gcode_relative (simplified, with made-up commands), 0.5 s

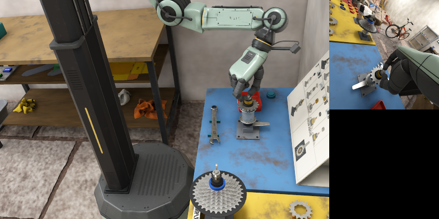R 537 -258 966, -4 -3 -100, -77 -64 5, 4, tips 18 39 129, 25 69 132, 8 54 76, -14 52 67. Base. Camera 490 -1179 1679, -20 76 -62, 98 14 -14

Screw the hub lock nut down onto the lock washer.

G91 G1 X0.0 Y0.0 Z0.0 A0.0 B0.0 C0.0 S14.4
M100 (thumb) 0.1 -11.4 1.3
M100 (index) -1.4 13.6 0.3
M100 (middle) 0.0 -0.5 3.7
M100 (ring) 0.0 -1.0 4.1
